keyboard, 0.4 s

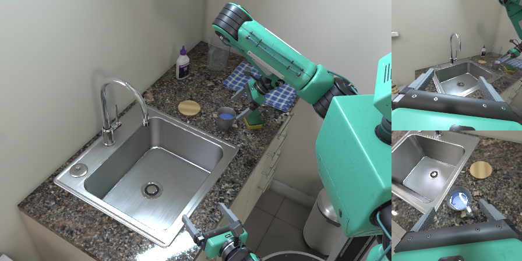R 227 1091 1217, -63 77 -7, -10 1 99, 110. L 75 937 608, -49 14 86, 86 20 46, 110. Camera 1207, 4 71 70, 100 -5 0

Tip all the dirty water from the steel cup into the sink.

R> a24 f29 w3
